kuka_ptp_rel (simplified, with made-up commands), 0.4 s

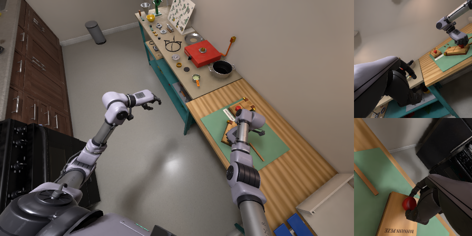R joints 45 -3 41 11 -105 -152, 561 -235 946, 25 -6 -97, -87 42 -25, 17, tips 14 24 124, 22 69 125, 5 44 71, -11 40 63, -27 38 57. L joints 2 34 126 52 -65 -12, 499 275 1147, 28 -20 -94, -77 53 -34, 24, tips 15 -20 125, 23 -73 125, 5 -44 74, -11 -40 66, -27 -38 59. Torso joints 708. Base. Camera 217 24 1720, 40 17 -90, 38 -92 0

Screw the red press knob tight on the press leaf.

R: PTP_REL {A1 -3.65, A2 2.01, A3 8.08, A4 7.92, A5 3.93, A6 27.74}
R: GRIP(1.9)
R: SET_thumb({thumb_x 1.5, thumb_y 4.8, thumb_z -2.1})
R: SET_index({index_x -0.1, index_y -5.2, index_z -2.0})
R: SET_middle({middle_x 0.0, middle_y 0.1, middle_z -4.5})
R: SET_ring({ring_x -0.1, ring_y 0.6, ring_z -4.4})
R: SET_little({little_x -0.1, little_y 0.5, little_z -2.6})
L: PTP_REL {A1 0.06, A2 -0.03, A3 -0.04, A4 0.00, A5 -0.03, A6 -0.03}
L: GRIP(24.1)
